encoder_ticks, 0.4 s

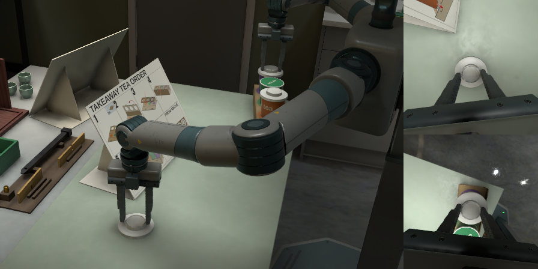R joints 96 54 -88 132 97 -93 -36, 450 -241 968, 0 0 -100, -91 -41 0, 55. L joints 99 85 -113 95 89 -75 -55, 472 635 834, 0 0 -100, -91 -42 0, 56. Torso joints 665. Base. Camera -154 1516 1712, 39 -77 -50, -88 -47 5
3135,2660,1048,3550,3151,995,1641,55,3171,3011,764,3134,3065,1190,1426,56,665,0,0,2048

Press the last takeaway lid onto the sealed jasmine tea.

3136,2660,1048,3549,3153,994,1640,63,3155,3006,759,3127,3067,1212,1424,52,665,0,0,2048
